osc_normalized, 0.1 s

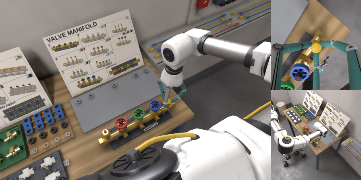R 368 -471 77, -2 0 -100, -97 -25 2, 24, tips 0 -18 199, 16 10 199, -15 10 199. Base. Camera 10 -193 769, 55 -20 -81, -38 -92 -3

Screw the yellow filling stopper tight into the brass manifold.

[0.000, 0.000, 0.000, 0.000, 0.000, 0.000, 0.72, 0.000, 0.000, 0.000, 0.000, 0.000, 0.000, 0.000, 0.000, 0.000, 0.000, 0.000, 0.000]
